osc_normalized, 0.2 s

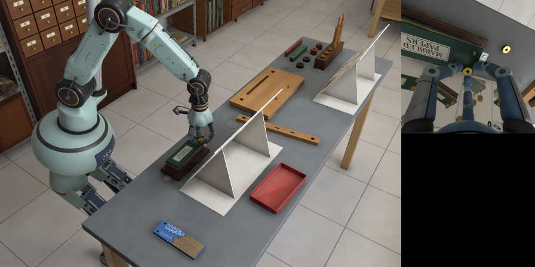R 436 57 74, 0 1 -100, 45 89 1, 26, tips 0 -20 146, 18 10 146, -19 10 147. Base. Camera 813 -952 1004, -27 72 -64, 94 34 -1

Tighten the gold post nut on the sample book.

[0.000, 0.000, 0.000, -0.005, -0.012, 0.715, 0.64, 0.000, 0.000, 0.000, 0.000, 0.000, 0.000, 0.000, 0.000, 0.000, 0.000, 0.000, 0.000]
